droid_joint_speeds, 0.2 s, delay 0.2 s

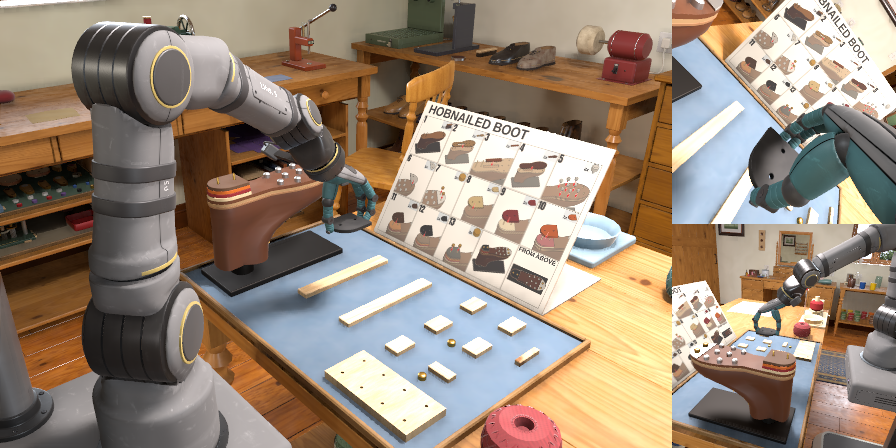R joints -41 2 -18 118 -30 29 46, 466 145 171, 0 -1 -100, 100 0 0, 56, tips 13 5 105, 17 73 106, 3 74 105. Torso joints 501. Base. Camera -140 -553 609, 58 69 -43, 76 -64 -1

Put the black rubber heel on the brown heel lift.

[-0.27, 0.11, 0.34, -0.43, -0.08, 0.59, 0.42, 0.49, 0.000, 0.000, 0.000, 0.000, 0.000, 0.000, 0.000, 0.000, 0.000, 0.000, 0.000, 0.000, 0.00]
